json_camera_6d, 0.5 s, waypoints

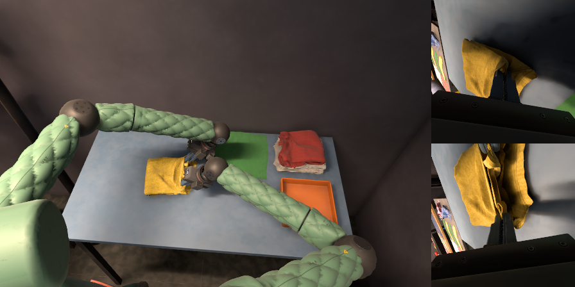R -125 162 1230, -62 34 71, 78 38 50, 4. L -120 72 1305, -64 54 55, 77 45 45, 4. Base. Camera 1097, -1 -63 -77
{"right": {"position": [-0.125, 0.162, 1.230], "rotation": [0.097, -0.863, 0.496, 0.781, 0.375, 0.500], "gripper": 0.004}, "left": {"position": [-0.120, 0.072, 1.305], "rotation": [0.003, -0.708, 0.706, 0.769, 0.453, 0.451], "gripper": 0.004}, "base": [0.000, 0.000, 0.000]}

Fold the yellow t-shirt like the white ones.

{"right": {"position": [-0.127, 0.163, 1.230], "rotation": [0.097, -0.862, 0.497, 0.779, 0.377, 0.501], "gripper": 0.000}, "left": {"position": [-0.122, 0.072, 1.306], "rotation": [0.003, -0.709, 0.706, 0.767, 0.454, 0.453], "gripper": 0.000}, "base": [0.000, 0.000, 0.001]}
